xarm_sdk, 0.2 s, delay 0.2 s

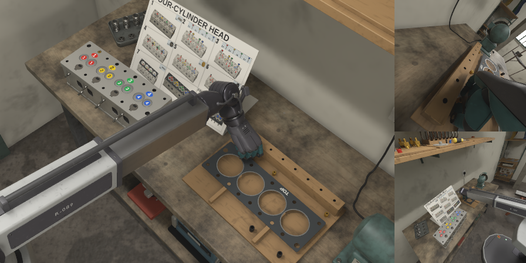R 807 90 16, -2 11 -99, 26 -96 -11, 4, tips 17 31 104, 18 65 105, 7 36 87, -9 31 79, -18 33 70. Base. Camera 266 -555 1274, 29 51 -81, 87 -50 0
arm.set_servo_cartesian([807.0, 89.6, 15.9, -173.9, -0.6, 15.1])
arm.set_gripper_position(37)
arm.move_thumb(17.4, 31.5, 104.1)
arm.move_index(18.1, 64.6, 105.2)
arm.move_middle(6.7, 36.5, 87.2)
arm.move_ring(-8.6, 31.2, 78.6)
arm.move_little(-18.1, 32.6, 70.2)
base.move(0.0, 0.0, 0.0)

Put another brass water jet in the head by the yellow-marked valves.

arm.set_servo_cartesian([807.1, 89.6, 15.9, -173.9, -0.6, 15.1])
arm.set_gripper_position(0)
arm.move_thumb(17.4, 36.2, 104.1)
arm.move_index(19.4, 56.0, 103.5)
arm.move_middle(6.7, 36.6, 87.3)
arm.move_ring(-8.7, 31.1, 78.3)
arm.move_little(-17.6, 32.8, 70.6)
